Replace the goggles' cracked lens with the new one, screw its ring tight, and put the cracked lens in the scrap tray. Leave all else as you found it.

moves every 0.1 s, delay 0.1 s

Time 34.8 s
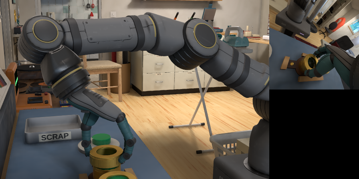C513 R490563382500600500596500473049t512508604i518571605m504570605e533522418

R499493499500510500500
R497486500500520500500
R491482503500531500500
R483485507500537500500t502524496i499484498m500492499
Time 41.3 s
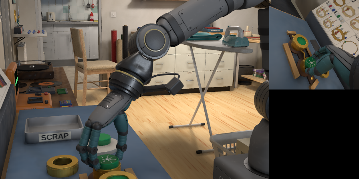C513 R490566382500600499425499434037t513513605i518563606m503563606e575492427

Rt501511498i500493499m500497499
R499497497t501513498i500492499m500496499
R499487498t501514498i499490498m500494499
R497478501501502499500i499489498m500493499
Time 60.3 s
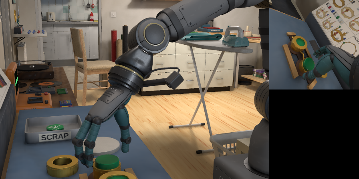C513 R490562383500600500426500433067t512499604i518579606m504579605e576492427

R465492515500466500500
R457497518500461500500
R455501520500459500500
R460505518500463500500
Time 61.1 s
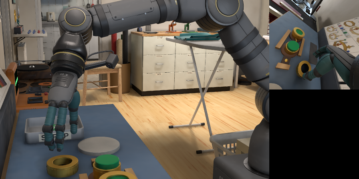C513 R470560392501600500485500401067t512499604i518579606m504579605e548505432

hold
hold
R500503498
hold
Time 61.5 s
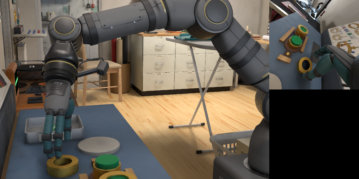C513 R469563393501600500494500400067t512499604i518579606m504579605e544508433

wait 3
R500509498501500500500
R500517498
R500523498
R500524498
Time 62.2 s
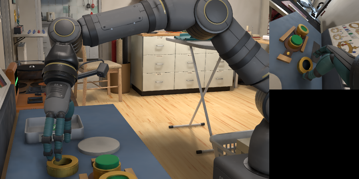C513 R469565392500600500494500400067t512499604i518579606m504579605e543508433

R500521498
R501517498
R500511498
hold
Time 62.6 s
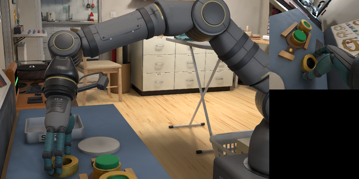C513 R468571392500600500494500400067t512499604i518579606m504579605e542509433

hold
hold
hold
Rt500506500i500496500m500494500
Rt500512500i500490500m500489500
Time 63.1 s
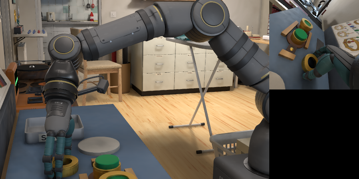C513 R468572392500600500494500400067t512499604i518579606m504579605e542509433

Rt500512500i500489500m500489500
Rt500504500i500498500m500499500
Rt501516499i499492500m500497500
Rt502531494i499483498m500492498
Rt503539490i499475496m500487498
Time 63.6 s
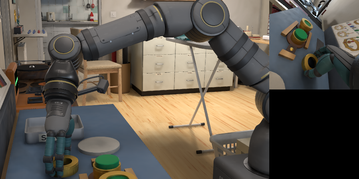C513 R468572392500600500494500400052t513507605i518572606m504571605e542509433

Rt503536490m500487497
R500497499500499500500t504538488i499472494m500483496
R500488499500498500500m501484496
R500477498500490500500t503534490i499475495m501485497
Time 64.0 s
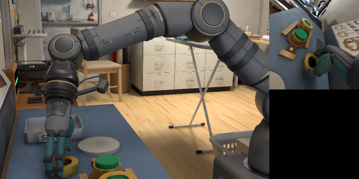C513 R468572392500600500494500400049t512510605i518572606m503571605e542509433

R500466498500479500500t502530493i500479497m501488498
R503463497500470500500t502525495i500483498m500490499
R508467496500467500500t501521497i500486499m500492499
R518476492500465500500t501517498i499489499m500493499
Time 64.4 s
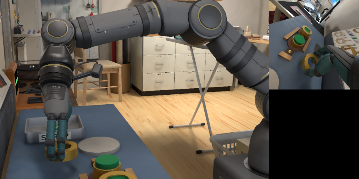C513 R468563392500600500511500401049t512509605i518571606m503570605e540512432

R530486486501461499500t501515498i499490499m500494499
R539494482501457499500
R545498479501454499500t501523496i499486498m501492498
R544503480500457499500t502531493i499480497m501489498
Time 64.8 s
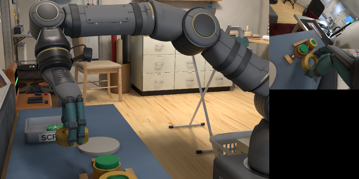C513 R476556389500600500549500413050t512508604i518571605m503570605e536516428

R538506481500463499500t502533492i499478496m501488497
R528511486500474499500i499479497m500488498
R517515491500485500500t503532493
R509515495500493500500t503530493i500481497m500489498
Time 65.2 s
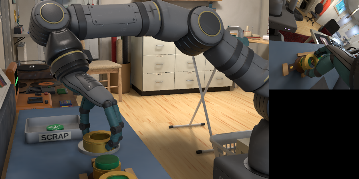C513 R488557384500600500580500440049t512509604i518571605m504570605e537515424

Rt502527495i500483498m501490498
Rt502525495i500485498m501491498
Rt501522497i499486499m501492499
Rt501521497i499487499m500492499
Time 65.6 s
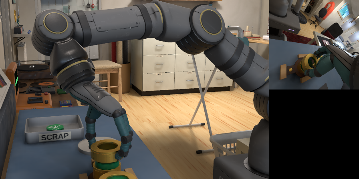C513 R490561383500600500584500445049t512509604i518571605m504570605e538515424

Rt501520497
hold
Rt502523496i499485498m500491498
Rt502527495i499483498m500490498
Rt502528495i499482498
Rt502528494
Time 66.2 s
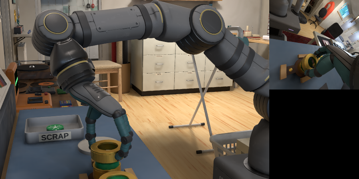C513 R490561383500600500584500445049t512509604i518571605m503570605e538515424

R499503499500496500500m501490498
R498505499500490500500
R498507498500484500500
R498507498501480500500t502526495
R499508498501479500500
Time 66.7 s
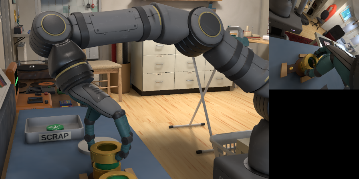C513 R490562383500600500588500452049t512509604i518571605m503570605e536517422

R499508499501480499500t502524496i500484498m500491498
R500509499500484499500
R500509498500489500500t501523496i499485498
R500508498500493500500
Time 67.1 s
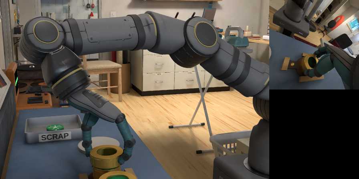C513 R490564383500600500596500471049t512509604i518571605m503570605e533522418

hold
hold
hold
hold
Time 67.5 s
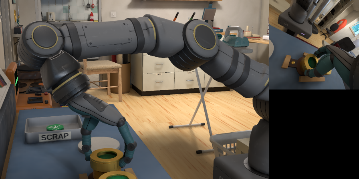C513 R490565383500600500597500477049t512508604i517571605m503569605e533523417

hold
R499503499500523500500
R499503498500545500500
R499502499500565500500
R499502498500573500500
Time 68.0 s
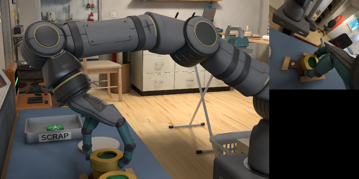C513 R490565383500600500592500462049t512508604i517571605m503569605e535519421

R500502498500576500500
R500503499500576500500
R500503499500576500500
R499503499500576500500
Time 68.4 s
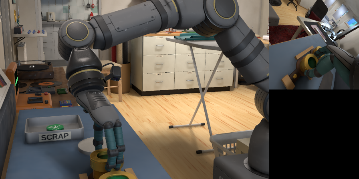C513 R490565382500600501539501408049t512508604i517570605m503569605e548504430

R499503499500577500500
R499503499500575500500
R499503498500569500500
R499504497500562499500
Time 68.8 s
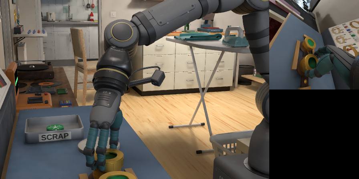C513 R490565383500600501460501409049t511508604i517570605m503569605e568494429

R499504496499557498500
R499505495500553498500
R500505495500550499500t504525496i500485499
R500505495502549500500
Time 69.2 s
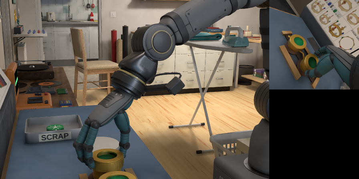C513 R490565383501600500414501450049t511508604i517571605m503570605e577492426

R500504496502555500500
R499503497502561501500t503527495i499482498m501489499
R499503497502567501500i499481498
R498502498502572502500
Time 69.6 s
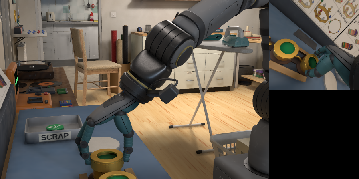C513 R490565383502600499400502504049t511509604i518572605m503571605e575492424

R498502498502575501500
R498502498502576500500i499482498e453524479
R498502498502576500500t503526495i499483498m500490498
R498502498502576500500
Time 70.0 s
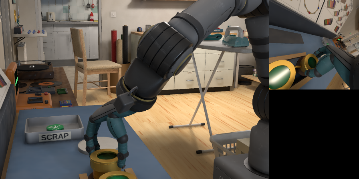C513 R490565383500600499431501572049t512509604i518571605m504570605e562498416

R498502498502577499500t503525496i499485498m500491498
R499502498501576499500t503524496
R499502497501560499500
R499502497501538499500m501492499
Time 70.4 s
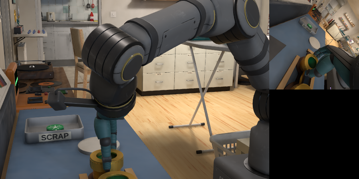C513 R490565383500600499505501600049t512508604i518570605m503569605e548511405

hold
hold
hold
hold
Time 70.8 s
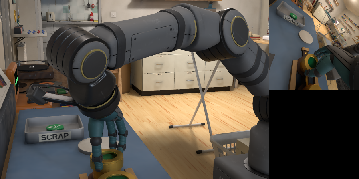C513 R490565383500600500537501593049t512508604i518571605m504570605e544517402

Rt502522497i499487499m500493499
Rt501510500i500494500m500497500
Rt500499500i500501500m500501500
Rt500499500
Rt500499500i500502500m500502500
Rt500499500i500502500m500502500
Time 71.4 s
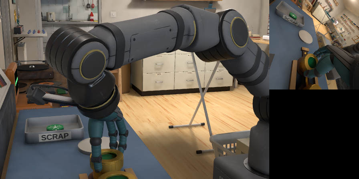C513 R490565383500600500537500593053t512506605i518572605m503571605e543517402

Rt500497500i500504500m500504500
Rt500495500i500504500m500504500
R498501498501499500500t500497500i500502500
R498501498500484500500t500499500
R498501498500462500500e519466527
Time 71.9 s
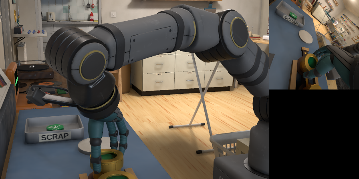C513 R490565383500600500537500593061t512502605i518576605m503575605e543517402

R499501498500442500500
R499500498500430500500t500501500
R500500498501426500500
R500500498501424500500
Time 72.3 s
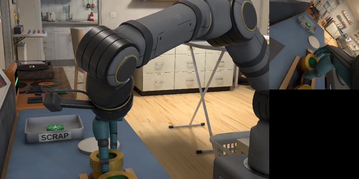C513 R490566383500600499490501599061t512502605i518576605m503576605e550508407

R500501498501424500500
R500502498501424500500
R501503497500426499500
R501504496500428499500
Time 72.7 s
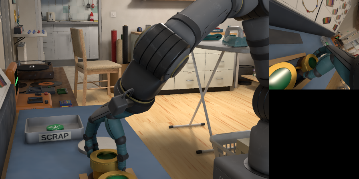C513 R490565383500600500421500561061t512503605i518576605m503576605e564497418

R500504496499433499500
R498503495497442500500
R496501497497448501500
R496500497497452501500i500499500
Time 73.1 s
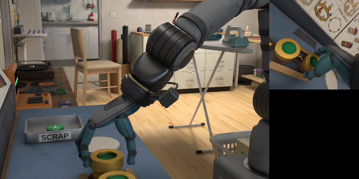C513 R491566382503600500400503492061t512503605i518577605m503576605e576492424

R496500498499451501500
R496500498499451501500
R497500497500447501500
R498499496499439501500
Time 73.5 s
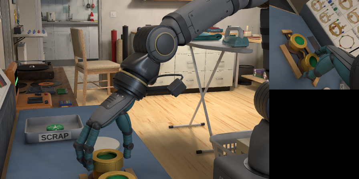C513 R491566383501600501419502441061t512503605i518576605m503576605e576492427

R498499496499431501500
R498500497498426500500
R499501498498424499500
R499502499499423499500
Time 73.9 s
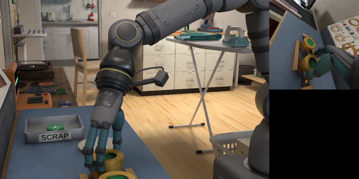C513 R490565382500600501473501404061t512503605i518576605m503576605e565495429

R499502500500423499500
R499502500500424499500
R499503501501424499500
R499503501501424499500
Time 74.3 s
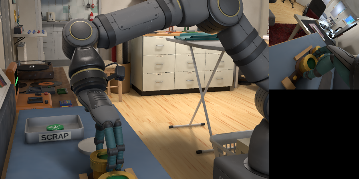C513 R490565382499600500552500414061t512503605i518576605m503576605e546506429

R500503500502434499500
R500503500502456499500
R500503500502477499500
R500502500
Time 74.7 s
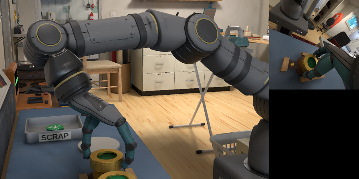C513 R490565382499600499595500470060t512503605i518576605m503576605e534520419

hold
hold
hold
Rt500504500i500495500m500495500
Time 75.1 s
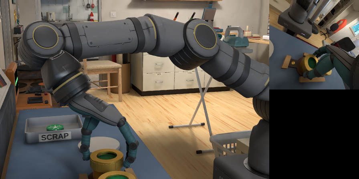C513 R490565383500600500597500477061t512503605i518576605m503576605e533522417

hold
Rt500504500i500495500m500495500
Rt500499500i500495500m500495500
Rt500505500i500497500m500498500
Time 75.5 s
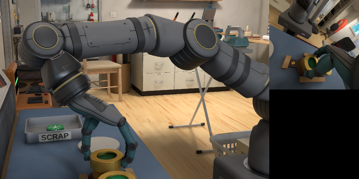C513 R490565383500600500597500477054t512505605i518571605m503571605e533522417

Rt501521498i499487499m500494499
Rt503536493i499479497m500490498
Rt503540490i499475495m500487497
R499502498500510500500t503540489i499473494m501485497
R499502498500531500500t503540488
R500502498500553500500t503538489i499474494m501486497
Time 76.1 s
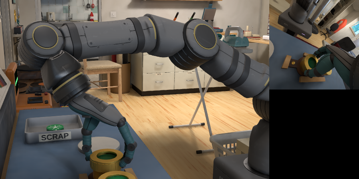C513 R490565383500600500597500476049t513508605i518570605m503569605e533522418

R500502499500567500500t502534491i499477495m500488497
R500502499500573500500t502529494i499481497m500490498
R500502499500575500500t502523497i499485498m501492499
R499502499500576500500t502519498i499488499m501494499
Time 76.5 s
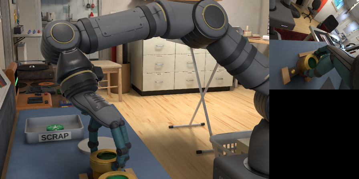C513 R490565383500600500566500425049t512507604i519569605m503569605e542510428

R499502499500577500500t502515499i499491499m501495499
R499503499500577500500
R499503499500577500500t502520498i498489499m500494499
R499503499500573500500t503530494i498483497m500491498
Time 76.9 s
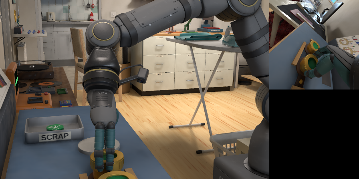C513 R490565382500600500491500400050t512506604i519569605m504569605e560497430

R499503498501565500500t504539490i499476495m500487497
R499503497500560499500
R499504496500555498500t504536491
R499505495500552498500t504532493i498478496m501488498
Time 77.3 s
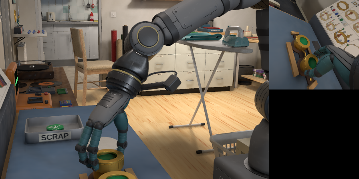C513 R490565383501600500426501432049t512508604i519570605m503570605e575492427

R500505495501549499500t503528495i498481497m501489498
R500505496502551499500t503522497i498485498m501492499
R500504497502557500500t502518498i499487499m501493499
R499503497502564501500t502517498i499487499
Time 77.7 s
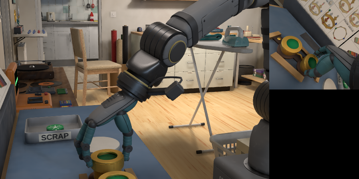C513 R490565383502600499402502479049t513508604i518570605m503570605e577492425

R499502498503569501500t502516498
R499502498502573501500t502521497i498483498m501490499
R499502498502575501500t502528495i498479497m501488498e455520481
R499502497502576500500t502531494i499477496m500487498
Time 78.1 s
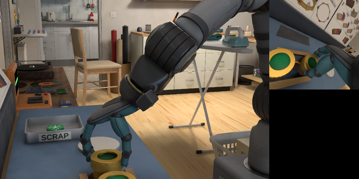C513 R490565383501600499411502546050t513508604i518570605m503570605e568495420

R499502497502577500500t502532493
R499502497502577499500i499478496
R499502497502576499500t502531493i498479496m501489498
R499502497501571499500t502529494i498481496m501490498
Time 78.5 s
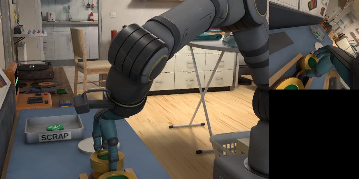C513 R490565383500600499473501596049t513507604i519569605m503569605e553505409

R499502497501551499500t502527495i499482497
Rt502526496i499483497m501491498
R499502496501512499500t502524497i499484498
Rt502522497i499485498m501492499
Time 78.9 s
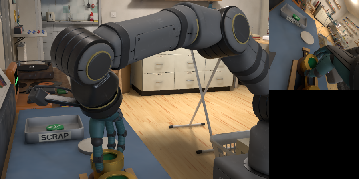C513 R490565383500600500534500594049t512507604i518569605m503569605e544516403

Ri499486498
Ri499485498
Rt501516499i499489499m501494499
Rt500505500i500497500m500498500
R498502497t500499500i500501500m500501500
Rt500499500i500501500m500501500
Rt500498500i500501500m500502500
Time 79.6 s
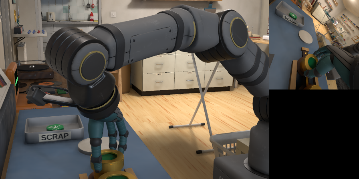C513 R490565383500600500537500593052t513506604i519571605m503571606e543517402

Rt500498500i500502500m500502500
Rt500495500i499505500m500505500
Rt500497500
Rt500499500i499502500m500502500
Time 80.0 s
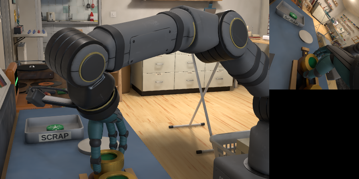C513 R490566383500600500537500593060t513502605i518575605m503575606e543518402

hold
R498500498500495500500
R498500498500476500500t500501500
R499501498500454500500e524460530
R499501498500436500500
